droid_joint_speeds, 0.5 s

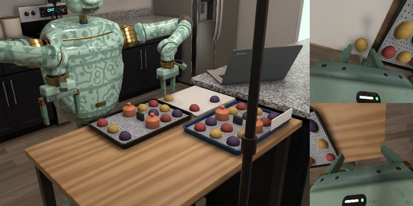R joints 138 63 -126 120 -105 97 -162, 418 -306 142, 0 0 -100, 5 -100 0, 110. L joints 120 66 -120 137 115 -92 101, 352 268 61, 1 1 -100, 9 -100 -1, 54. Torso joints 298. Base. Camera 1386 -700 596, -70 60 -39, 66 75 -3

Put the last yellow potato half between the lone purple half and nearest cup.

[0.00, 0.00, 0.00, 0.00, 0.00, 0.00, 0.00, 0.00, -0.19, -0.02, -0.03, -0.04, -0.25, 0.13, -0.02, 0.51, 0.000, 0.000, 0.000, 0.000]
